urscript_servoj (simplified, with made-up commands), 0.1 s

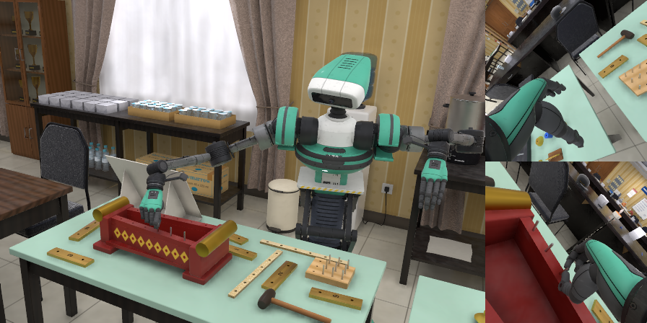R joints 35 63 -7 59 85 -62 -41, 543 -597 145, 9 3 -100, 98 19 9, 1, tips 17 34 105, 19 55 108, 6 45 64, -10 42 57, -22 41 52. L joints 59 92 -34 128 86 -68 25, 437 300 320, 0 0 -100, -97 24 0, 96, tips 15 12 123, 21 -106 124, 4 -106 125, -13 -107 122, -28 -104 102. Torso joints 229. Base. Camera 1902 -36 867, -94 -18 -30, -20 98 4
right: servoj([0.6094, 1.0918, -0.1194, 1.0219, 1.4810, -1.0776, -0.7235])
right: rq_move(253)
right: set_thumb([0.017, 0.034, 0.105])
right: set_index([0.019, 0.055, 0.108])
right: set_middle([0.006, 0.045, 0.064])
right: set_ring([-0.010, 0.042, 0.057])
right: set_little([-0.022, 0.041, 0.052])
left: servoj([1.0290, 1.6109, -0.5995, 2.2397, 1.5067, -1.1931, 0.4383])
left: rq_move(0)
left: set_thumb([0.015, 0.012, 0.123])
left: set_index([0.021, -0.106, 0.124])
left: set_middle([0.004, -0.106, 0.125])
left: set_ring([-0.013, -0.107, 0.122])
left: set_little([-0.028, -0.104, 0.102])
set_torso([0.229])
set_base([0.000, 0.000, 0.0000])

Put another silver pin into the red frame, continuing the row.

right: servoj([0.5582, 1.1346, -0.0924, 1.1254, 1.4853, -1.0855, -0.6378])
right: rq_move(237)
right: set_thumb([0.017, 0.029, 0.106])
right: set_index([0.018, 0.062, 0.108])
right: set_middle([0.006, 0.044, 0.068])
right: set_ring([-0.010, 0.041, 0.059])
right: set_little([-0.022, 0.040, 0.054])
left: servoj([1.0290, 1.6134, -0.6000, 2.2403, 1.5082, -1.1910, 0.4376])
set_base([0.000, 0.000, -0.0001])
